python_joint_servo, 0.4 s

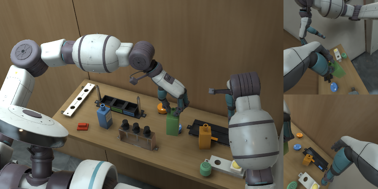R joints -2 81 78 112 89 -93 13, 531 -604 282, 1 0 -100, 100 0 1, 119, tips 21 -14 152, 30 130 154, 6 130 155. L joints 150 -1 -85 91 117 -57 -7, 510 -382 268, 0 -1 -100, 15 99 0, 10, tips 22 -44 153, 34 -75 155, 9 -73 154. Torso joints 277. Camera -487 -535 1301, 70 19 -68, 20 -98 -7
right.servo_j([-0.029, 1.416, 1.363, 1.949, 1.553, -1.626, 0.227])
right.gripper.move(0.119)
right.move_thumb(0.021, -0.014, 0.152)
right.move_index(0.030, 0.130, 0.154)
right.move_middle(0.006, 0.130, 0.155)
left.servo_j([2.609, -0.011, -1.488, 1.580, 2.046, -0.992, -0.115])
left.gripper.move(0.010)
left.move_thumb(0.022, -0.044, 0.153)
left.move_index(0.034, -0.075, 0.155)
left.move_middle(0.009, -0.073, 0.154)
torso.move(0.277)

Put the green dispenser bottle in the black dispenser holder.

right.servo_j([-0.030, 1.416, 1.361, 1.950, 1.552, -1.625, 0.227])
left.servo_j([2.682, 0.072, -1.551, 1.686, 1.892, -0.935, 0.264])
left.gripper.move(0.000)
left.move_thumb(0.023, -0.059, 0.148)
left.move_index(0.032, -0.067, 0.152)
left.move_middle(0.009, -0.067, 0.151)
